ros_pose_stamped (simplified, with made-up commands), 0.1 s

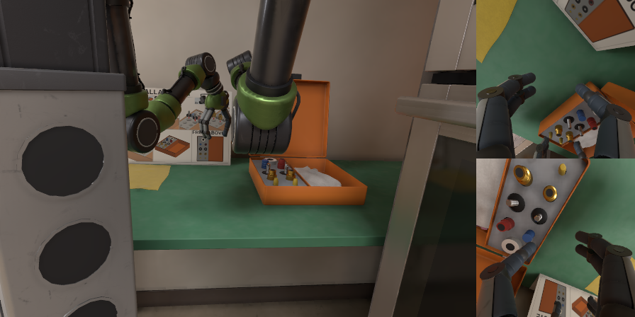R 491 156 153, -1 -1 -100, -100 9 1, 61, tips 0 -40 145, 12 38 147, -12 39 147. L 476 324 154, -1 0 -100, 100 -9 -1, 62, tips 0 40 145, 12 -39 146, -12 -39 147. Base. Camera -187 -387 343, 71 65 -27, 68 -73 5
right_pose: {position: {x: 0.4909, y: 0.1559, z: 0.1526}, orientation: {x: 0.676, y: -0.737, z: 0.001, w: 0.005}}
right_gripper: {position: 0.0612}
right_thumb: {thumb_x: 0.0000, thumb_y: -0.0398, thumb_z: 0.1453}
right_index: {index_x: 0.0115, index_y: 0.0383, index_z: 0.1470}
right_middle: {middle_x: -0.0115, middle_y: 0.0387, middle_z: 0.1468}
left_pose: {position: {x: 0.4755, y: 0.3243, z: 0.1543}, orientation: {x: -0.737, y: -0.675, z: 0.004, w: 0.000}}
left_gripper: {position: 0.0616}
left_thumb: {thumb_x: 0.0000, thumb_y: 0.0400, thumb_z: 0.1452}
left_index: {index_x: 0.0115, index_y: -0.0388, index_z: 0.1464}
left_middle: {middle_x: -0.0115, middle_y: -0.0386, middle_z: 0.1465}
base: {forward: 0.0000, left: 0.0000, turn_left: 0.000}

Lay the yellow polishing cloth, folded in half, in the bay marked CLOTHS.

right_pose: {position: {x: 0.4915, y: 0.2006, z: 0.1498}, orientation: {x: 0.729, y: -0.684, z: -0.001, w: 0.003}}
right_gripper: {position: 0.0615}
right_thumb: {thumb_x: 0.0000, thumb_y: -0.0400, thumb_z: 0.1453}
right_index: {index_x: 0.0115, index_y: 0.0387, index_z: 0.1470}
left_pose: {position: {x: 0.4628, y: 0.3741, z: 0.1503}, orientation: {x: -0.682, y: -0.731, z: 0.001, w: 0.003}}
left_gripper: {position: 0.0623}
left_thumb: {thumb_x: 0.0000, thumb_y: 0.0403, thumb_z: 0.1452}
left_index: {index_x: 0.0115, index_y: -0.0395, index_z: 0.1464}
left_middle: {middle_x: -0.0115, middle_y: -0.0389, middle_z: 0.1465}
